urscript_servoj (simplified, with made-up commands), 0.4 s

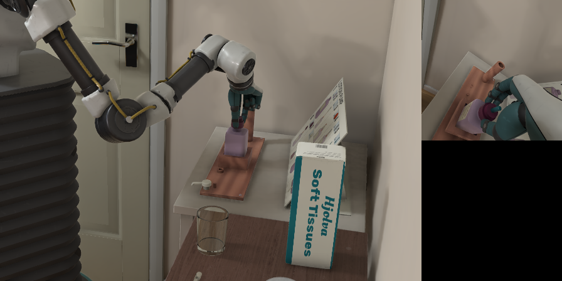R joints 22 26 102 46 -86 -26, 518 -301 131, -1 0 -100, 81 58 -1, 24, tips 15 27 124, 24 66 125, 6 66 125, -9 40 59, -21 40 53. Torso joints 292. Base. Camera -581 -1589 823, 56 72 -41, 80 -60 4
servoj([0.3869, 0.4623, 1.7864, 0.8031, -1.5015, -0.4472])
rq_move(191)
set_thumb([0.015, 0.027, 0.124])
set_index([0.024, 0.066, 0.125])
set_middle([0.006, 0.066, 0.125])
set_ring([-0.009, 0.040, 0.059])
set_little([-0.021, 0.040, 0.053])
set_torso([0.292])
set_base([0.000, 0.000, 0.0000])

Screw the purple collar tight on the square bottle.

servoj([0.3299, 0.1858, 1.8700, 0.0499, -1.4977, 0.2269])
rq_move(229)
set_thumb([0.018, 0.053, 0.114])
set_index([0.022, 0.051, 0.120])
set_middle([0.006, 0.052, 0.119])
set_ring([-0.010, 0.041, 0.057])
set_little([-0.021, 0.041, 0.052])
set_base([0.000, 0.000, -0.0001])
